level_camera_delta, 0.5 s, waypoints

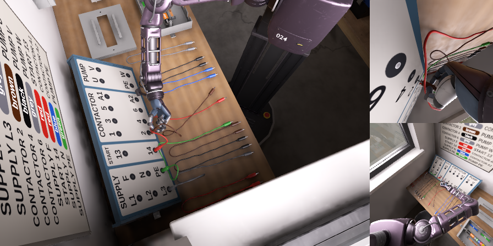R -74 875 283, -28 -3 -96, 75 62 -24, 1, tips 15 29 92, 15 49 92, 5 37 53, -9 36 47, -18 35 43. Base. Camera 958, 4 94 34, 100 -4 0

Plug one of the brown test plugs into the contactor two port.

R503498499501500499499t504526479i506476480m500500500r500500500l501499501 B500500500
